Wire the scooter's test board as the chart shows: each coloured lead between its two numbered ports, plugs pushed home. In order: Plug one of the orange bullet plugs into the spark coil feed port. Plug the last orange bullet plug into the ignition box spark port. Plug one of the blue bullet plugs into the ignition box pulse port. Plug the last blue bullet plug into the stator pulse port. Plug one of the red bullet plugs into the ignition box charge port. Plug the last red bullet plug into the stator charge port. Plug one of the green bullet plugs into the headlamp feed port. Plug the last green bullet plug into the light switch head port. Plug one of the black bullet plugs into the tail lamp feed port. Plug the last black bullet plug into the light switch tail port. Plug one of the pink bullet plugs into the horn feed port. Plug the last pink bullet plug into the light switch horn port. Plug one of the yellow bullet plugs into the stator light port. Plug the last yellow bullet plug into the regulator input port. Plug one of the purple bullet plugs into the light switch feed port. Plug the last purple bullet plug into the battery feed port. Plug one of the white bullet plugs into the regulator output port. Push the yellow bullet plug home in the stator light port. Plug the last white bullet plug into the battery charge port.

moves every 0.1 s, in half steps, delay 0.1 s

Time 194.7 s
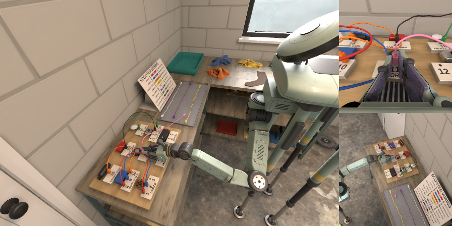C540 R455684396410531529531500595012e591692349

R496508501
R496498501
R499496503
R499496503
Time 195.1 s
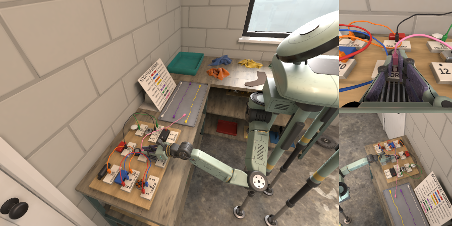C540 R454683396411534529531499595012e590690349

R499496503501500502500
hold
R500496500501500502510
R500498500501500502508
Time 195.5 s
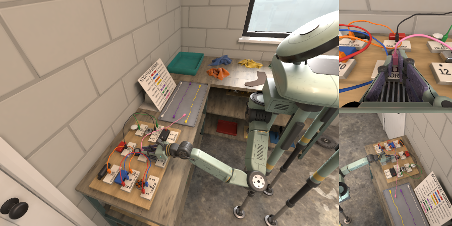C540 R454683396411534529531499595012e590690349

R502502499
hold
hold
hold
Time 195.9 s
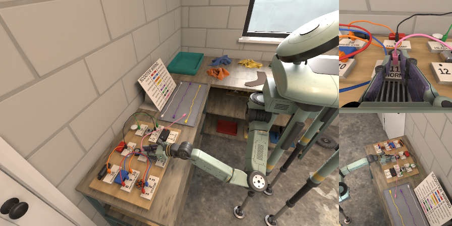C540 R454683396410533529531499595020e590691349

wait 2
R511496496
R526490490e523492487
R548474486
R563458485
R560436490500498496500
